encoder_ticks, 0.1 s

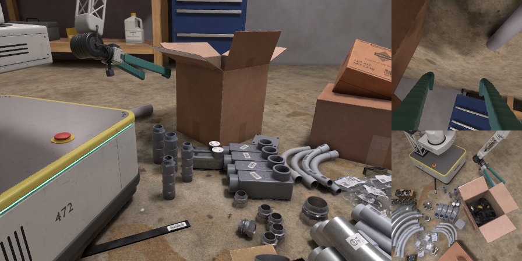R joints -10 72 134 21 -90 -1, 925 -5 251, 89 -22 -41, 16 97 -17, 133. Torso joints 110. Camera -347 -636 545, 88 28 -39, 31 -95 2
1939,2869,3568,2290,1027,2042,133,110

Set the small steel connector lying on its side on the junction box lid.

1873,2808,3604,2407,1169,2021,93,110
